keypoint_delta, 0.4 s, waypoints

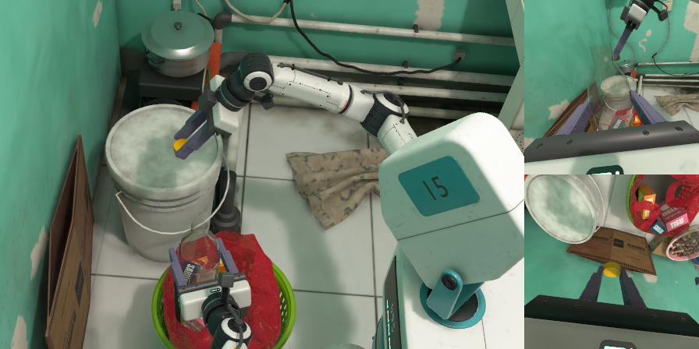R -79 1322 1141, -57 82 -6, 11 0 -99, 38. L -35 1357 893, -28 31 91, 96 0 30, 84. Camera 1988, 5 78 63, 100 -7 0

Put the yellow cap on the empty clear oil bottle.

R516397413496499459516499480 L500500500496500499504499501
